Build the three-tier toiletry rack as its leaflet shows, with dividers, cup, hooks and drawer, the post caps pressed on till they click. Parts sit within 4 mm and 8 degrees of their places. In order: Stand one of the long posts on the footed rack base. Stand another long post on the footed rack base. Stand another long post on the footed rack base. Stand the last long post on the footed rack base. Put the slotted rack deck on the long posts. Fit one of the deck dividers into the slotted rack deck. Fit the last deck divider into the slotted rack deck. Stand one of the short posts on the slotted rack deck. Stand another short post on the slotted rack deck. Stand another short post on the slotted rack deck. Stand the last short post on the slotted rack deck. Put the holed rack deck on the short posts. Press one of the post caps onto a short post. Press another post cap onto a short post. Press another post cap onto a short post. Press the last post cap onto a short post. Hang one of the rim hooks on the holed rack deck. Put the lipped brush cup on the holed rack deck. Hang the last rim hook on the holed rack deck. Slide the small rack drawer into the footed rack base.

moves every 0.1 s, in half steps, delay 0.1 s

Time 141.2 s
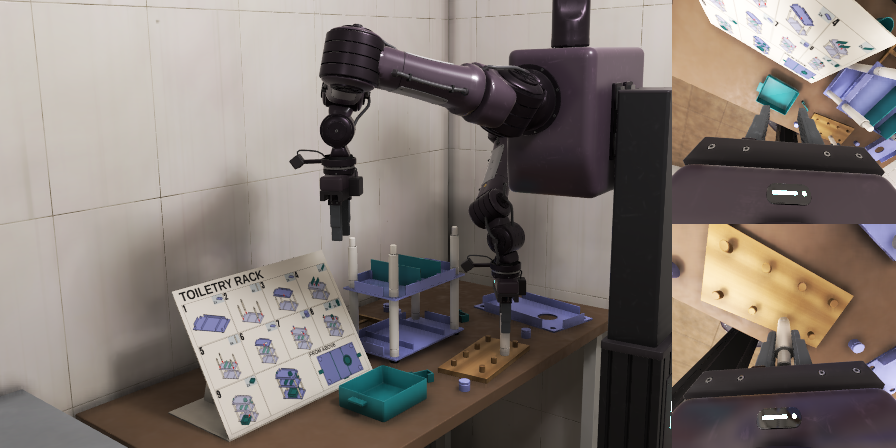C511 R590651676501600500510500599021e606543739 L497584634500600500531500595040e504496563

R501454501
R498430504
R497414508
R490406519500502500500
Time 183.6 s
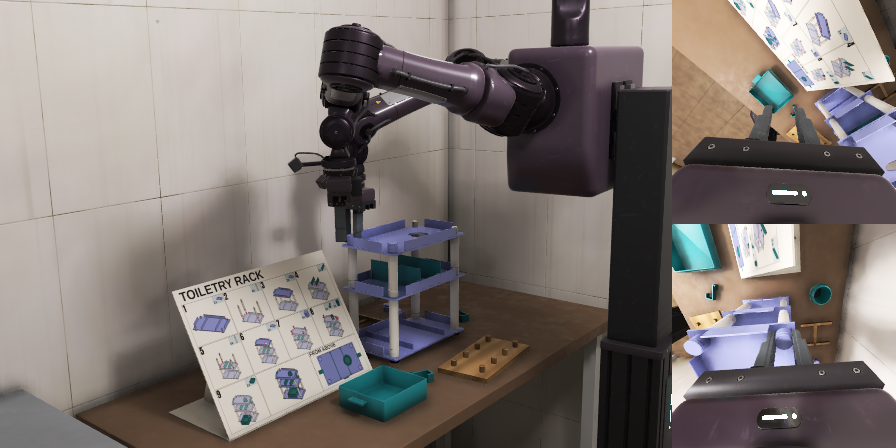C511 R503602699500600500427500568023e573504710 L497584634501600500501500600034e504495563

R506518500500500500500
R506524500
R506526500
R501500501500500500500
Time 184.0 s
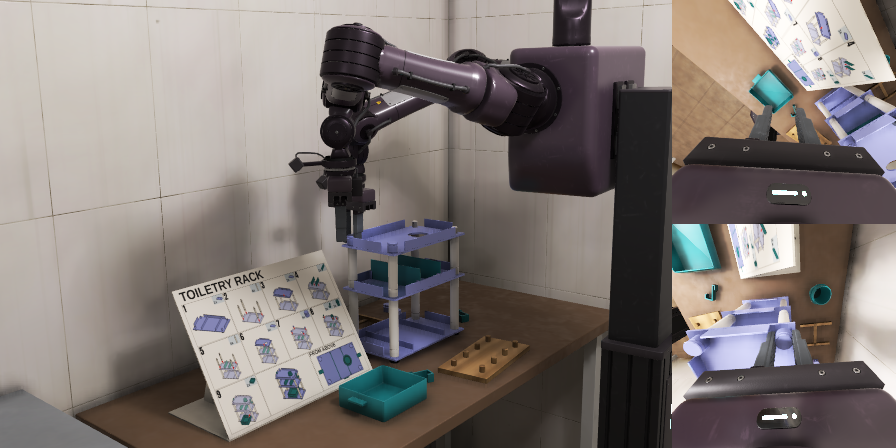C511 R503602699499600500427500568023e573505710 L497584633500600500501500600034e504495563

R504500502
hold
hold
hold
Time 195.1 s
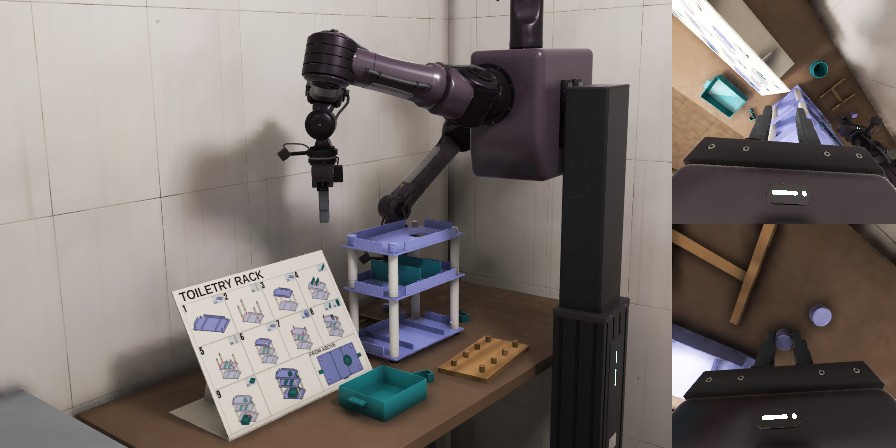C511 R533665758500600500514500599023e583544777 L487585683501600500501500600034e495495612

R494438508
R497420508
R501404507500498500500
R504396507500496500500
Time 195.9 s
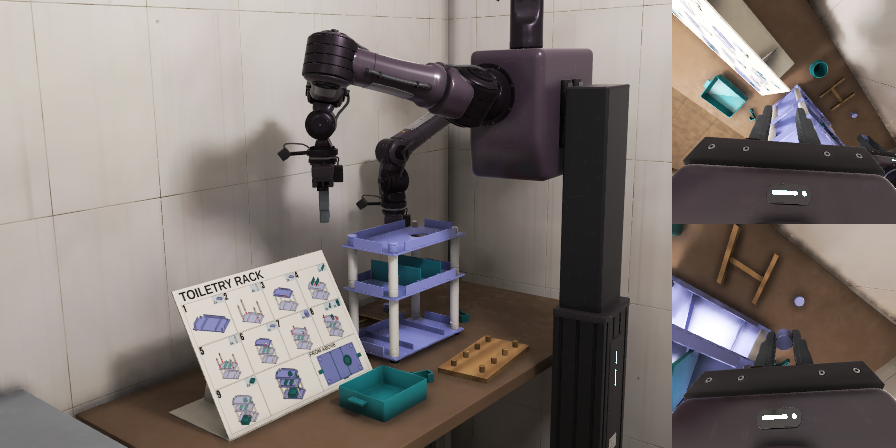C511 R532623761500600500508500600023e590517791 L488585683501600500501500600034e495495612

R513396494500490500500
R519398486499490499500
R527404476500490497500e513432499
R535418458501492499500e508420491
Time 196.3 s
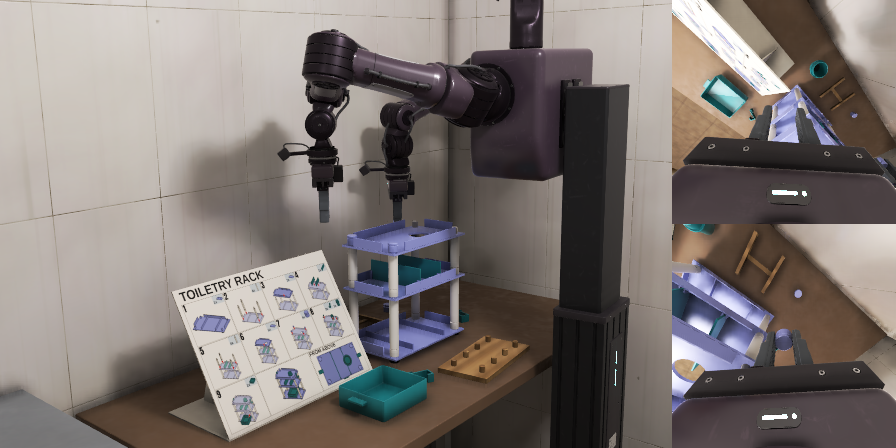C511 R536601757499600500500500600023e595504793 L488585683501600500501500600034e495495612

R543436443500494500500e505434488
R541466437e495468488
R532494442
R519516464
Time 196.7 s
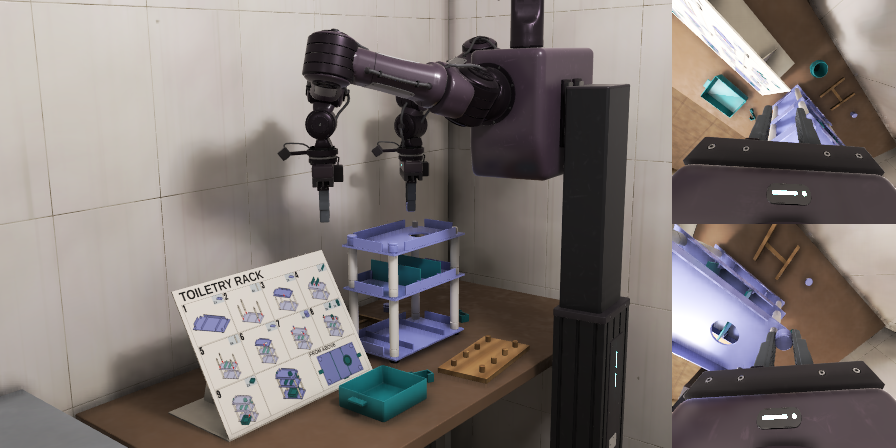C511 R544592744499600501497499600023e595495790 L488584683501600500501500600034e495495613

R508528488
R504520499
hold
R504498499
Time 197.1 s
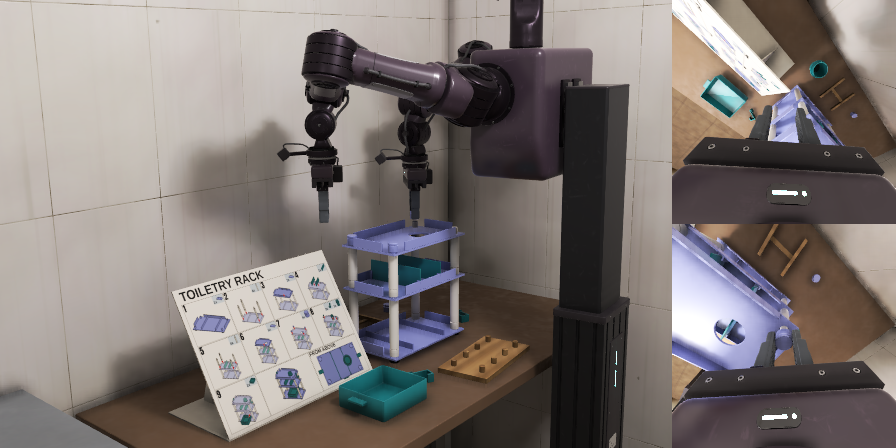C511 R545596743500600500497500600023e593497790 L487585683501600500501500600034e495495613

hold
hold
hold
hold
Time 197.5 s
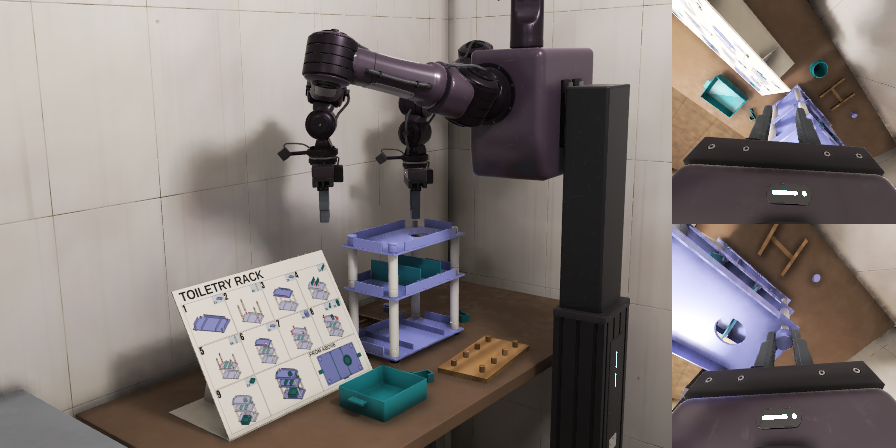C511 R545596743500600500497500600023e593497790 L488585683501600500501500600034e495495612

hold
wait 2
R503500500
R503500503500498500500
R503504503
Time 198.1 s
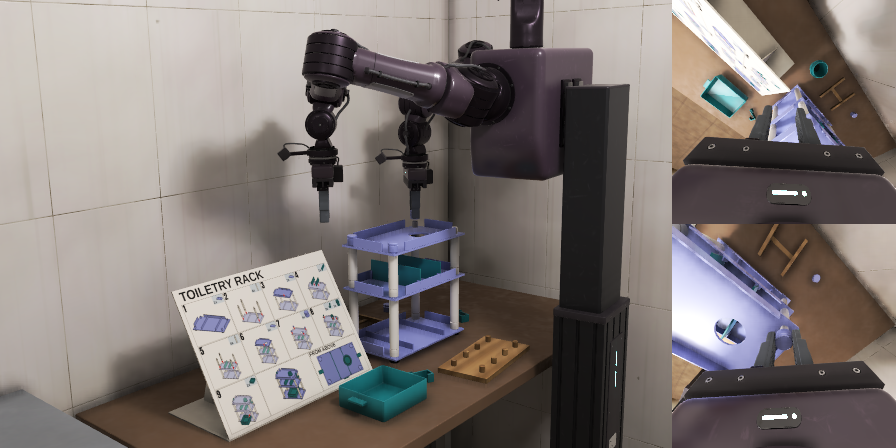C511 R545596743500600500497500600023e593497790 L488585683501600500501500600034e495495613

R503506500
R503508500
R503508500
R504510499
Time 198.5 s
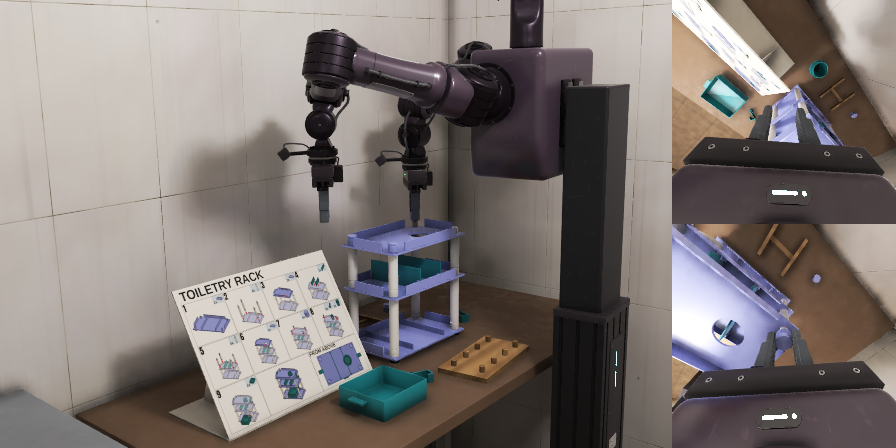C511 R545598743500600500496500600023e593498790 L488585683501600500501500600034e495495613

R504510499
R503510500
R504508502
R504508502
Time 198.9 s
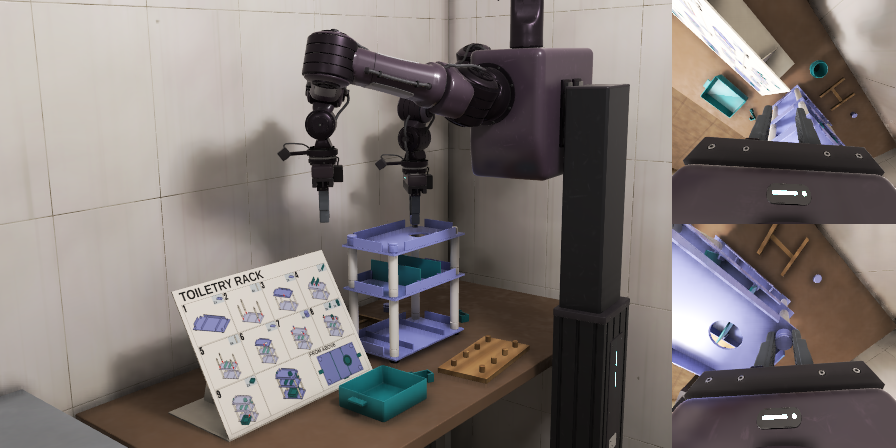C511 R545600743500600500496500600023e592500790 L488585683501600500501500600034e495495613

R503508500
R503508500
R503510500
R503514500
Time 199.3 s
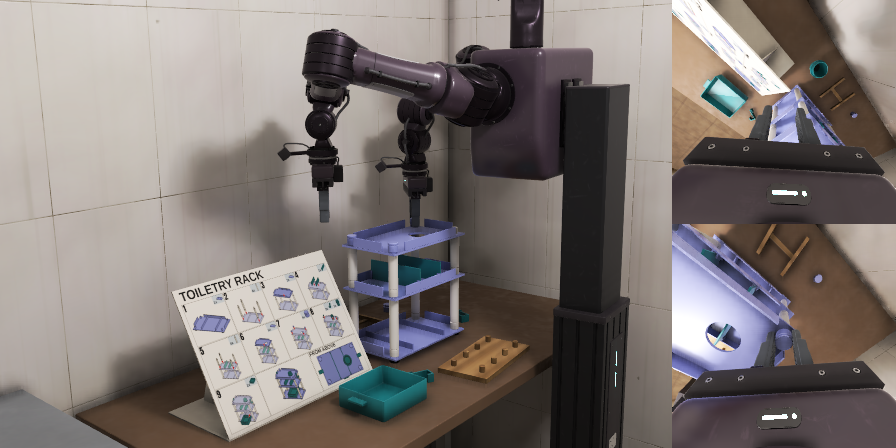C511 R545601743500600500496500600023e592500790 L488584683501600500501500600034e495495613

R504518502
R504520502
R504526502
R501500501
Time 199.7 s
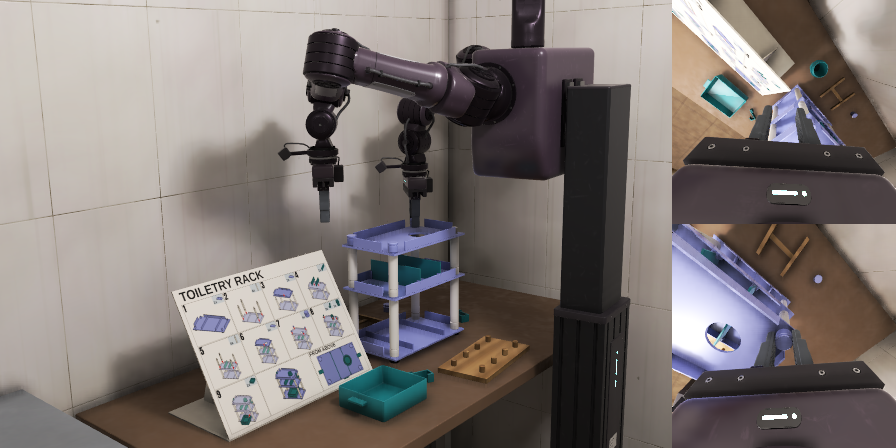C511 R545602743500600500496500600023e592501790 L488584683501600500501500600034e495495613

R504500502
hold
hold
hold
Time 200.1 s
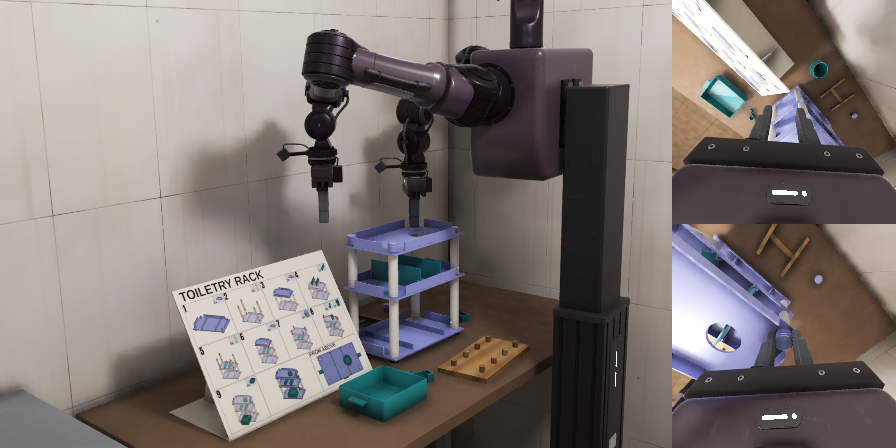C511 R544602743500600500496500600023e592501790 L487585683501600500501500600034e495495613

hold
hold
R504500502500500500511
hold
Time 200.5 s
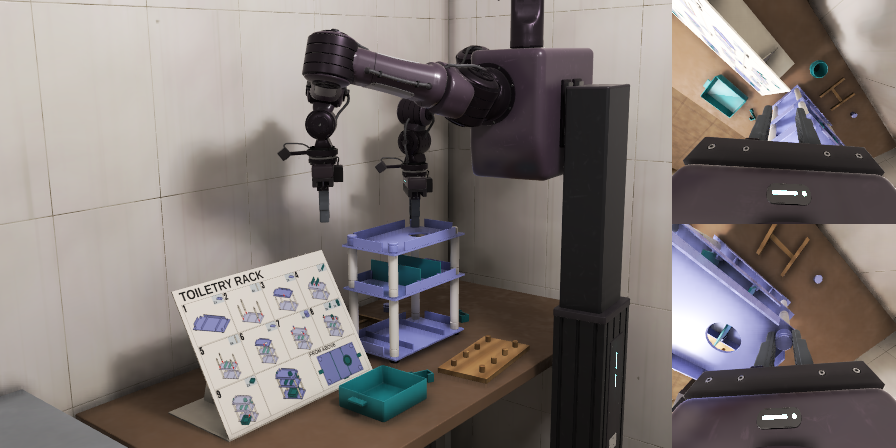C511 R545602743500600500496500600023e592501790 L488585683501600500501500600034e495495613

hold
hold
hold
hold
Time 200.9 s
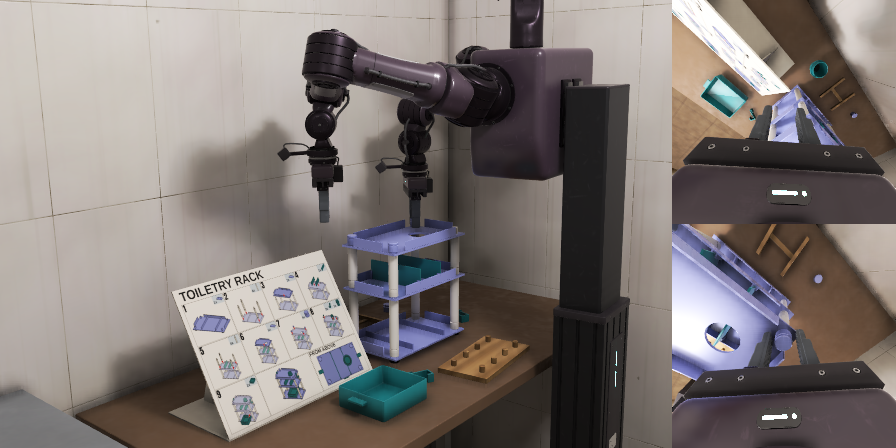C511 R545602743500600500496500600034e592501790 L488585683501600500501500600034e495495613

R503488500
R503468500
R498458507
R490462522500498500500
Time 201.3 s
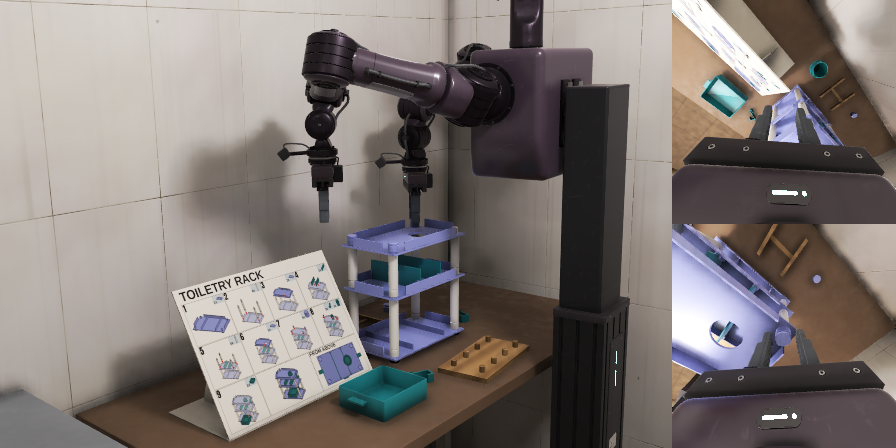C511 R544596744499600500496500600034e594498791 L488585683501600500501500600034e495495613

R478478544500496500516
R464498564500494500500
R460520573499492499500
R460538570500490500500
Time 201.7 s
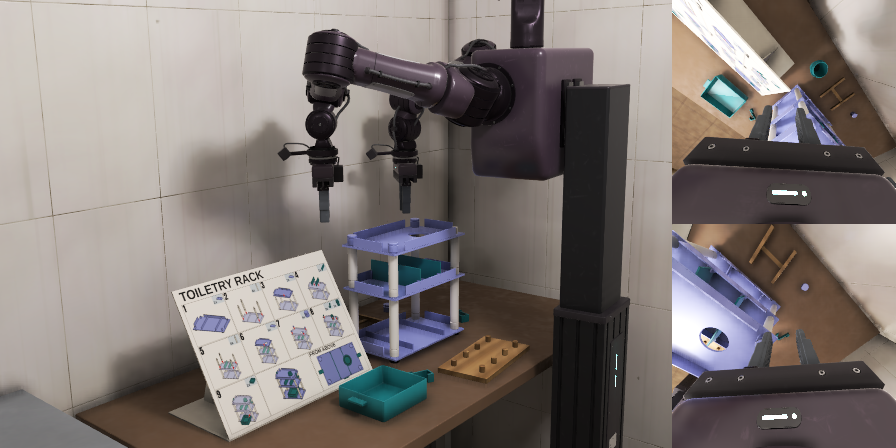C511 R538595754500600500493500600034e596497791 L488584683501600500501500600034e495495613

R467556559500488500500e482520495
R476574545501486501500
R482586534501484501500
R490594525501484501500
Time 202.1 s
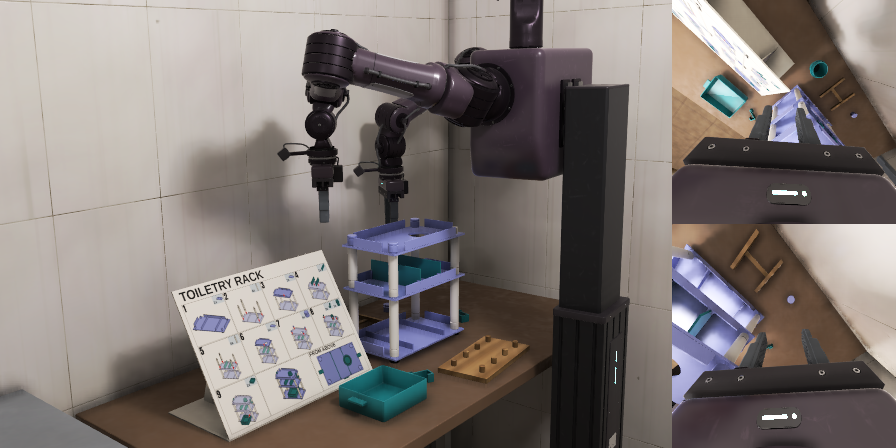C511 R530612767501600500481500598050e591505790 L488585683501600500501500600034e495495612

R493596519501484501500
R495596512501484501500
R498598507499484501500
R500598506499488501500
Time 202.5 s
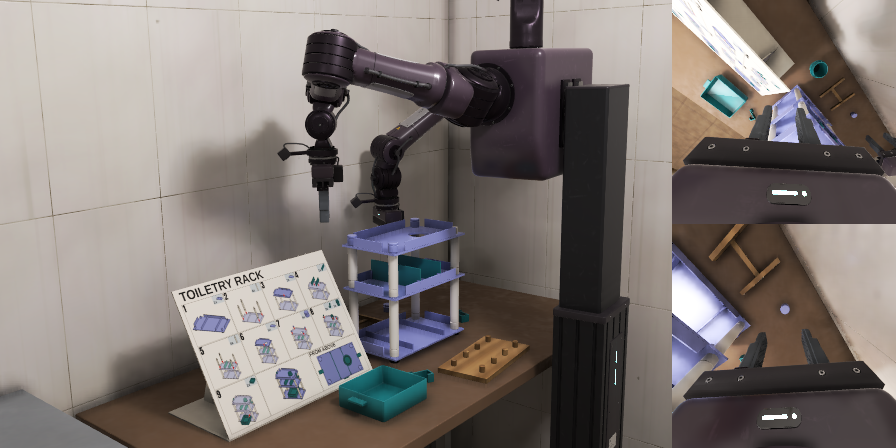C511 R528634771501600500469501595050e585517787 L488585683501600500501500600034e495495612

R501596504501490501500e484578476
R503590500501492501500
R504576499501494501500
R503552500e497550479
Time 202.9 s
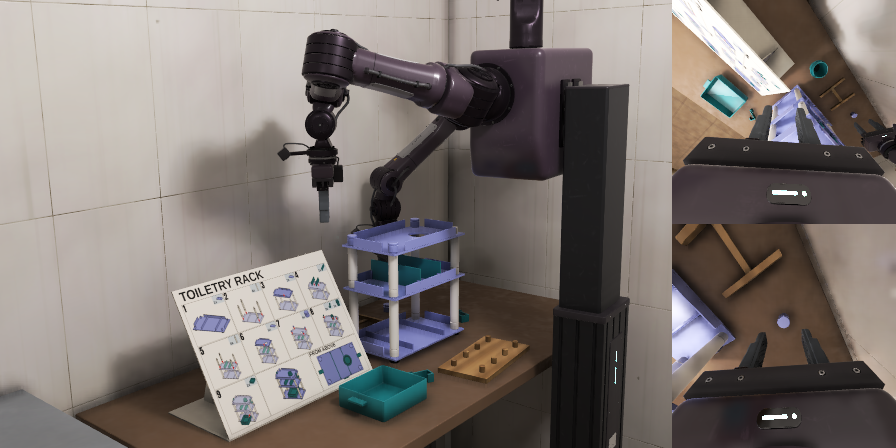C511 R528654771501600500463500593050e582532781 L488585683501600500501500600034e495495612

R501528499e502538487
R504510502
R503502500
R503498500
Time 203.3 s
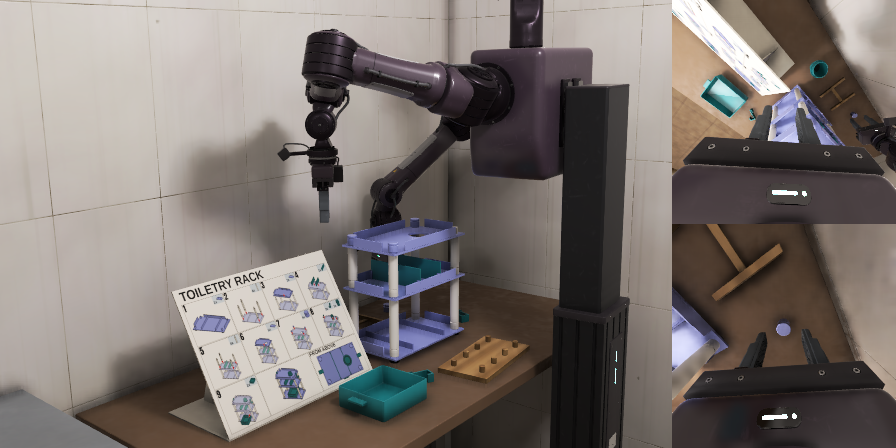C511 R528658771500600501463500593050e582537780 L488585683501600500501500600034e495495612

hold
hold
R503512500499500501500
R501526499
R503532497
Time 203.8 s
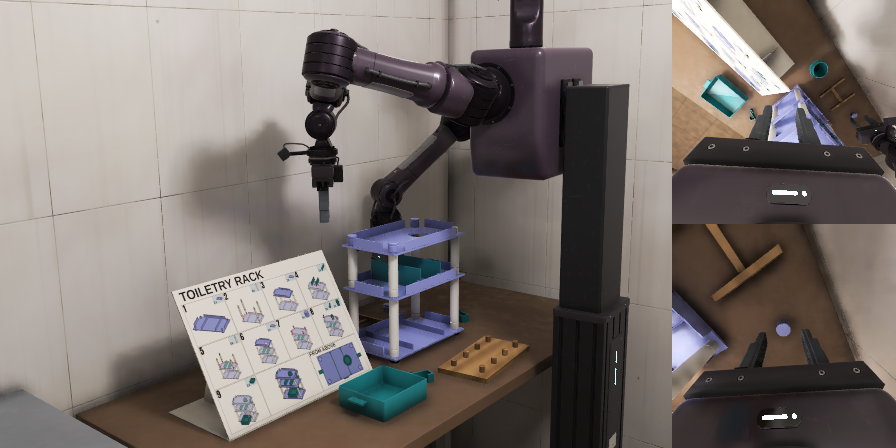C511 R528660771500600500463500593050e582539779 L488585683501600500501500600034e495495612

R503532500
R503530500
R501522499
R504512499
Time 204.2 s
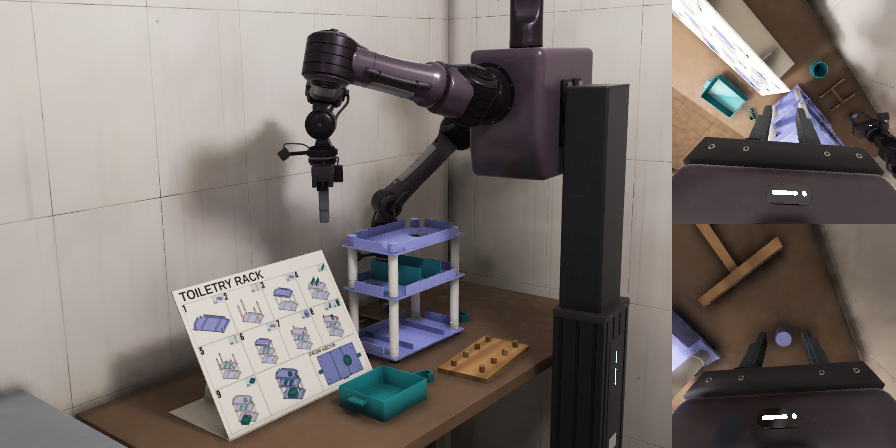C511 R528667771500600500463500593050e581544775 L487585683501600500501500600034e495495612

hold
hold
R503498500500498500460
R503498500500498500460
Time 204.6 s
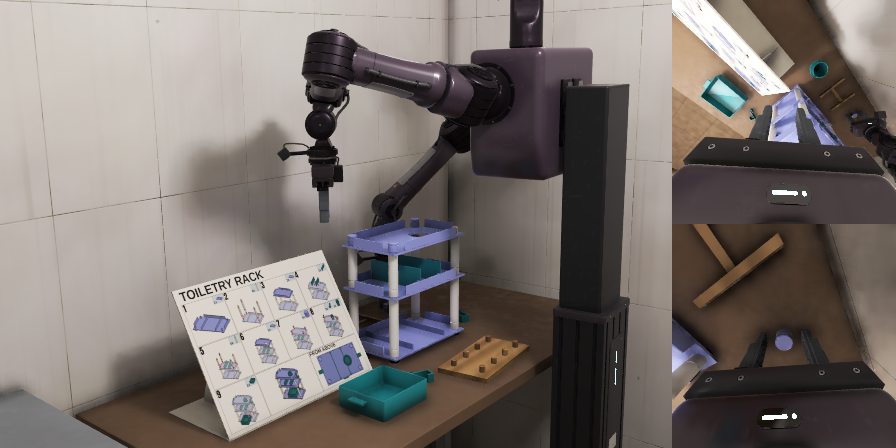C511 R528668771500600500463500593050e581544774 L488585683501600500501500600034e495495612

R503498500500500500460
hold
R503498500500500500460
R504498499500500500466
